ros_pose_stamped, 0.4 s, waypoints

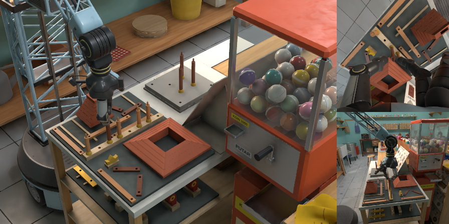R 740 -275 995, -5 4 -100, -68 73 7, 24, tips 0 -25 176, 30 124 158, 0 23 177, -30 123 158. Camera 1872 -1013 2041, -59 52 -62, 68 74 -2
pose: {position: {x: 0.7398, y: -0.2755, z: 0.9948}, orientation: {x: 0.366, y: -0.930, z: -0.031, w: 0.017}}
gripper: {position: 0.0242}
thumb: {thumb_x: 0.0000, thumb_y: -0.0249, thumb_z: 0.1756}
index: {index_x: 0.0303, index_y: 0.1239, index_z: 0.1576}
middle: {middle_x: 0.0000, middle_y: 0.0227, middle_z: 0.1773}
ring: {ring_x: -0.0303, ring_y: 0.1230, ring_z: 0.1580}

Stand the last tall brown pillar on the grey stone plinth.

pose: {position: {x: 0.7394, y: -0.2753, z: 0.9786}, orientation: {x: 0.366, y: -0.930, z: -0.029, w: 0.016}}
gripper: {position: 0.0253}
thumb: {thumb_x: 0.0000, thumb_y: -0.0254, thumb_z: 0.1756}
index: {index_x: 0.0303, index_y: 0.1252, index_z: 0.1564}
middle: {middle_x: 0.0000, middle_y: 0.0232, middle_z: 0.1781}
ring: {ring_x: -0.0303, ring_y: 0.1250, ring_z: 0.1574}
